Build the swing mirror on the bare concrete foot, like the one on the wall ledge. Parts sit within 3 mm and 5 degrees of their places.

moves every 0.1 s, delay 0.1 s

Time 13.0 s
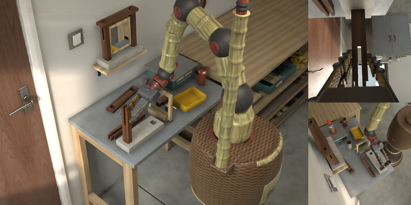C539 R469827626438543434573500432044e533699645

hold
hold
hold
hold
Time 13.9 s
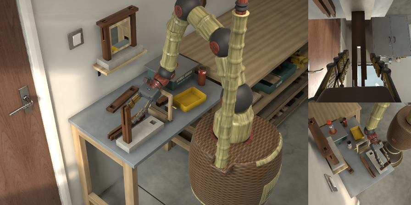C539 R472825629439545435573501432058e536695645

R506493525510500490500
R497501523515500486500
R487510518518499483500
R480515514520499481500
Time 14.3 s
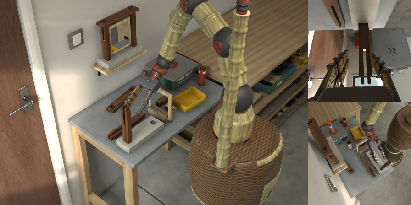C539 R471825639449566446573501432058e537686638

R478518511521500480500
R479516510522501480500
R482515508522501481500
R483514507521500481500
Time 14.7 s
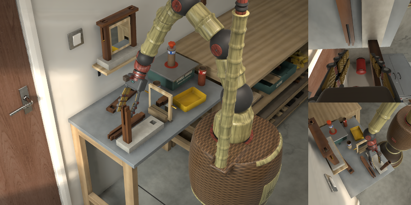C539 R462833643471591469573500432058e528682627

R485513506521500481500
R486512504520500482500
R487511501520500482500
R489511500521500481500
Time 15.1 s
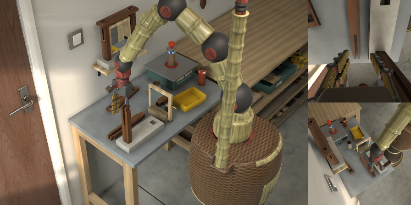C539 R456838645497600496574500432058e514685618

R491514498522500481500
R493517497521500482500
R495521497518500485500
R497524497514500488500
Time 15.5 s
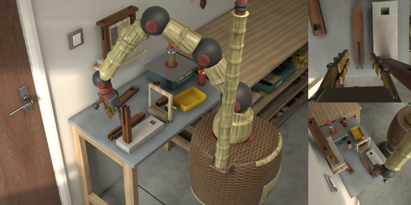C539 R451846644521595524573500432058e498696608

R500522498509500492500
R502515499
R502507500
hold
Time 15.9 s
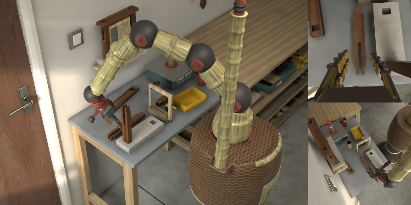C539 R451853643528591531573500432058e492704606

hold
hold
R501502500
R501507500
